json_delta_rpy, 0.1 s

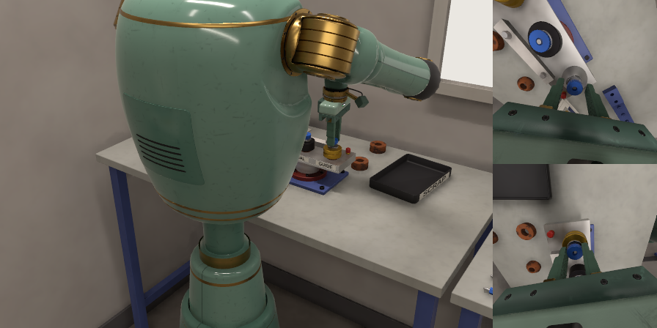R 423 -54 151, 0 0 -100, -99 -12 0, 26. L 423 122 152, 0 0 -100, -68 73 0, 40. Base. Camera -816 -722 798, 70 55 -46, 61 -79 -3

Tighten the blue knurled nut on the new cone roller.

{"right": {"grip": 0.00}, "left": {"position": {"x": 0.2, "y": 0.0, "z": -0.4}, "grip": 0.00}}
